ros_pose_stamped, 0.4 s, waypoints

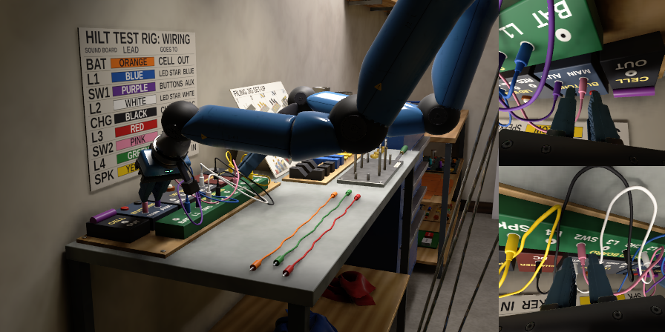R 605 -104 937, 57 31 -76, -52 86 -3, 20. L 689 188 938, 57 -31 -76, 51 86 4, 20. Base. Camera 42 1092 1236, 41 -89 -22, -91 -42 -1
right_pose: {position: {x: 0.6048, y: -0.1040, z: 0.9370}, orientation: {x: -0.256, y: 0.902, z: 0.078, w: 0.340}}
right_gripper: {position: 0.0200}
left_pose: {position: {x: 0.6894, y: 0.1879, z: 0.9376}, orientation: {x: 0.256, y: 0.901, z: -0.077, w: 0.341}}
left_gripper: {position: 0.0200}
base: {forward: 0.0000, left: 0.0000, turn_left: 0.000}

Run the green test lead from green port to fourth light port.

right_pose: {position: {x: 0.5547, y: -0.1272, z: 1.0178}, orientation: {x: -0.390, y: 0.877, z: -0.068, w: 0.272}}
left_pose: {position: {x: 0.6253, y: 0.1966, z: 1.0199}, orientation: {x: 0.388, y: 0.876, z: 0.070, w: 0.277}}
